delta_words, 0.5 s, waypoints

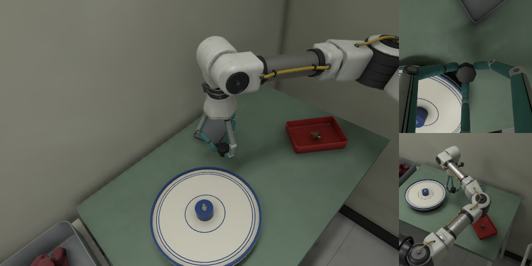R 4 578 498, -1 100 0, 99 1 -10, 32, tips 0 -21 199, 20 12 199, -20 12 199. Base. Camera 667, -8 71 70, 99 11 0

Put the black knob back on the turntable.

R left 40 up 44 near 123 ccw 16 close 15t500512497i484491495m516491494 B500500500
